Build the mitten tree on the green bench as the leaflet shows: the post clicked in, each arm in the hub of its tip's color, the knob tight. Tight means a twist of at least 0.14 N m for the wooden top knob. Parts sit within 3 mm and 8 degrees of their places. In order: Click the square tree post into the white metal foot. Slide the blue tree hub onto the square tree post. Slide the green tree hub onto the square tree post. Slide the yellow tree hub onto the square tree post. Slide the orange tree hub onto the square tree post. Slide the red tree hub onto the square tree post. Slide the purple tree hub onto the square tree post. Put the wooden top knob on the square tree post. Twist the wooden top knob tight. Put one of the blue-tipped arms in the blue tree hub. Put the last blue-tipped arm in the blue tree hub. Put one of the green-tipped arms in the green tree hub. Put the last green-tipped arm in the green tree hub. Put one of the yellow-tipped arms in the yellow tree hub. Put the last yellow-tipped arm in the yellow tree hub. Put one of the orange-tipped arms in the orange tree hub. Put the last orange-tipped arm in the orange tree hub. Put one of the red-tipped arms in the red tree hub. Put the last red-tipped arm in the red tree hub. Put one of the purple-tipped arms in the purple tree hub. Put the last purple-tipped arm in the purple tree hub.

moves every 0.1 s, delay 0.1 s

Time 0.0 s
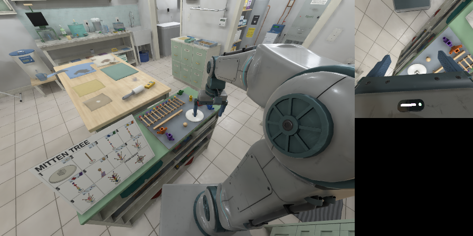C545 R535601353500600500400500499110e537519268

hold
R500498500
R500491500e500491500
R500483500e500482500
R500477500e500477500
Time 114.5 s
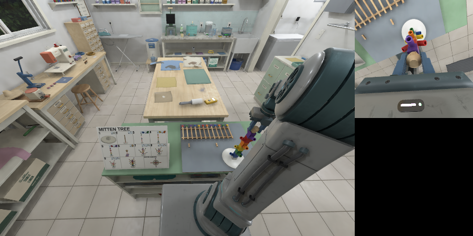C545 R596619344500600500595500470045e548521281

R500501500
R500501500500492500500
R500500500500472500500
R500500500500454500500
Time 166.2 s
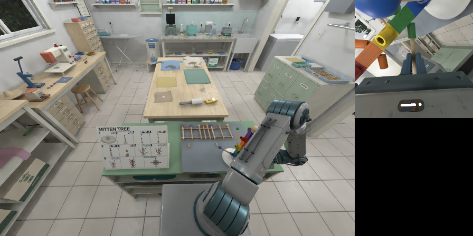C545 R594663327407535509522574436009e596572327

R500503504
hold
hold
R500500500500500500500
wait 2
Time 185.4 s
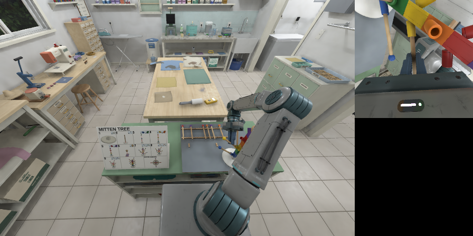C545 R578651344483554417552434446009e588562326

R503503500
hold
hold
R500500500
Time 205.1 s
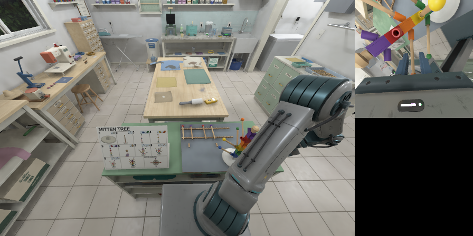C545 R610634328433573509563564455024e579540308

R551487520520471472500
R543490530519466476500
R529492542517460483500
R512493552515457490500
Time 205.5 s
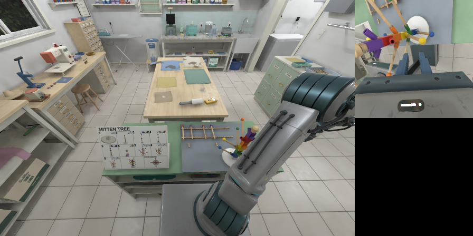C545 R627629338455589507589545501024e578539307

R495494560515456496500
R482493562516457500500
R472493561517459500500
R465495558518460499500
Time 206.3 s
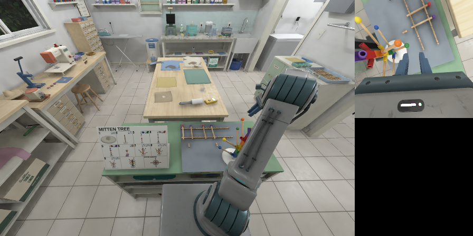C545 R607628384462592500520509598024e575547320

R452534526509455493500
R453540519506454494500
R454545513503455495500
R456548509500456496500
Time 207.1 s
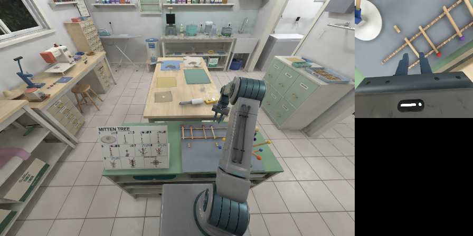C545 R568664397488596473411502545024e560558339

R467547500491467503500
R474539499492474503500
R484527499495484502500e494524513
R492516499498492501500
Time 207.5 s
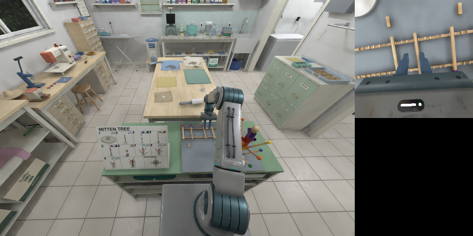C545 R555683397500591459400501501024e553574350

hold
R499502500
hold
hold
R500506500
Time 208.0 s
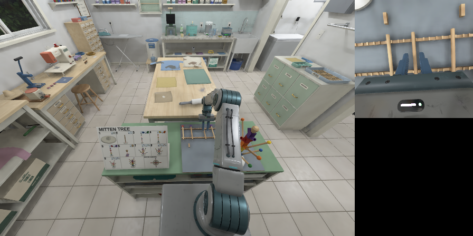C545 R554686397501591458400500497024e552578352

R500513500
R499519499
R499520500
R500515500
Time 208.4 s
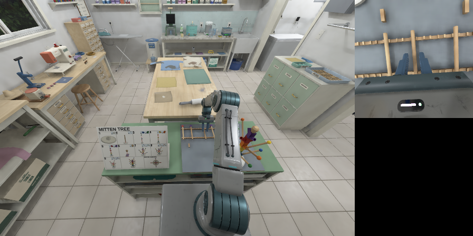C545 R554691397501591458400500498024e552581353

R500509500500500500476
hold
R500501500
hold
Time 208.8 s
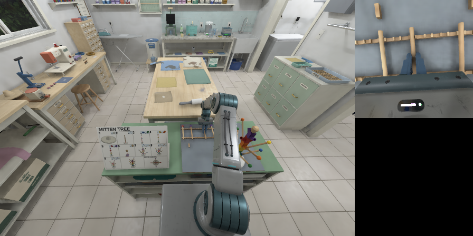C545 R553695397501591458400500498009e552584355

R500499500
R500493500
R500485500
R500477499500499501500
R501471495499496502500
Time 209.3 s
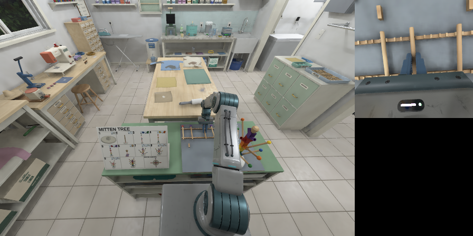C545 R553691397501591458400500497009e552580353

R505462485498486508500
R508454474496475515500
R512450464495467520500
R513451459495463523500
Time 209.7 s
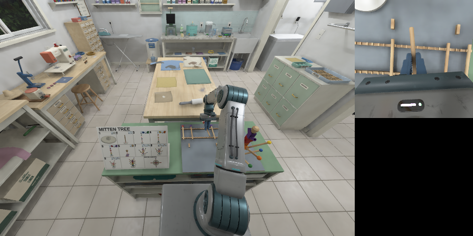C545 R556674389499589455405485472009e558565344

R513451457495461526500
R513450457495460527500
R513448456496461528500
R512448455496462529500
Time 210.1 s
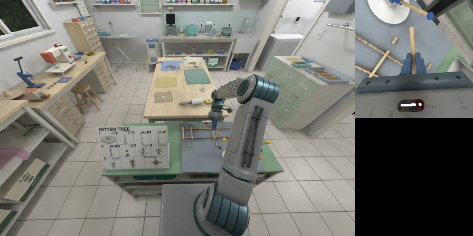C545 R561656373495586449440457433009e566553332

R513448455496463530500
R513450455497464530500e515476457
R514458459498468528500
R515468465498474524500
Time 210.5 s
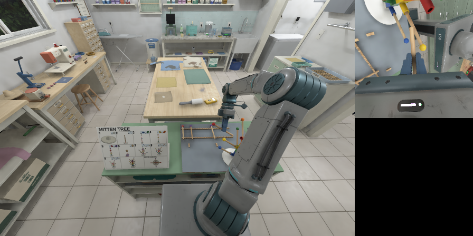C545 R566634355490581442504442419009e573540314

R513483478498483516500
R511495489498492508500
R507500495499497503500
hold
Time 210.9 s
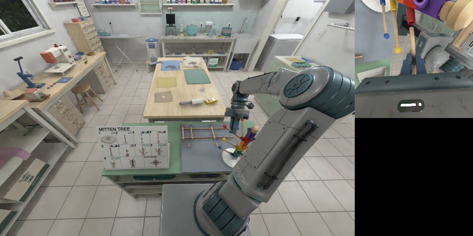C545 R572626344487576437539446426009e576537305

hold
hold
hold
R502500501
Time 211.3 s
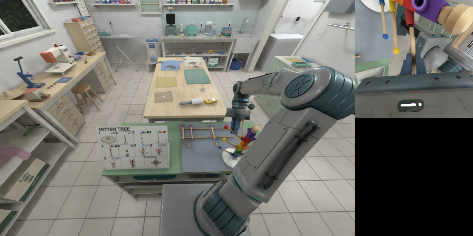C545 R572626344487576437540446426009e576537305

R503500502500499500500
R503501501
R503502500
R503503500
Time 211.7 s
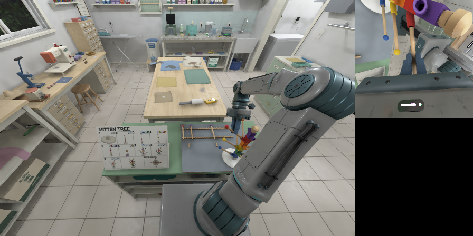C545 R574626344487576437541446427009e576537305

R503503500
R504503500
R504503500
R505504500
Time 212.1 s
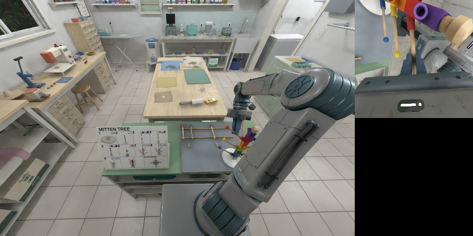C545 R575627344487576437541446426009e577538306

R505504500
R505504500501501500500
R504503500
R504503499500500500500
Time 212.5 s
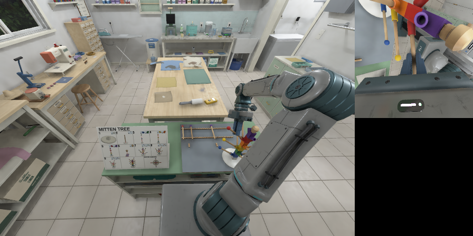C545 R577629344486577437540447426009e578539306

R504504500
R505504500
R504503500
hold
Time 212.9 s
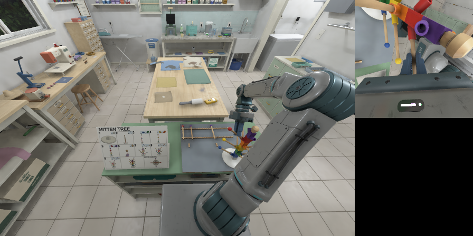C545 R579631344486577437541446426009e580540306

hold
R500500500
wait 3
R500500500500500500515
hold
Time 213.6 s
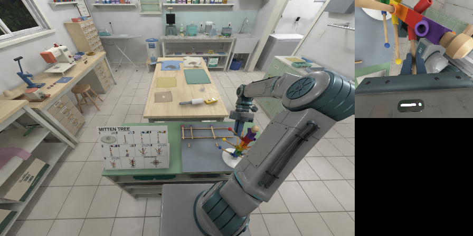C545 R579631344487577437540446426011e580540306

hold
hold
R501499501
R502494505
R502489511500501500500
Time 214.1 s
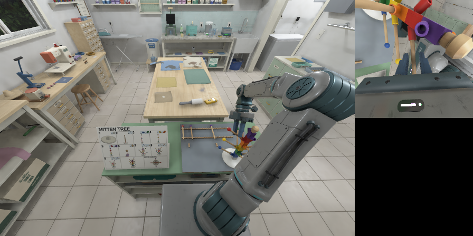C545 R579630345487577437540446426024e580540307

R501486517501502498500
R499488524502505496500
R492500533505513490500
R483514541508520484500
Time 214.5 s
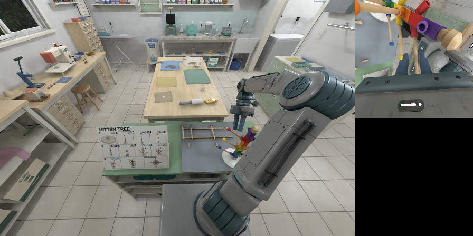C545 R579625351486578439536447424024e579541309

R472527542508526481500
R464534539507529481500
R459537532504529482500
R455537526501528484500
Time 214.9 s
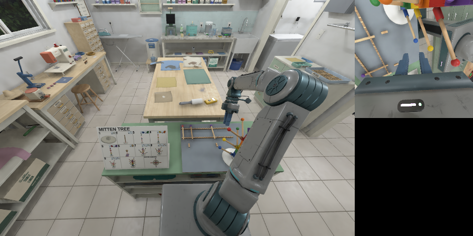C545 R569635368488587452493451413024e573544318

R452537522499527485500
R451537519498527485500
R452537518497527485500
R452537518497527484500
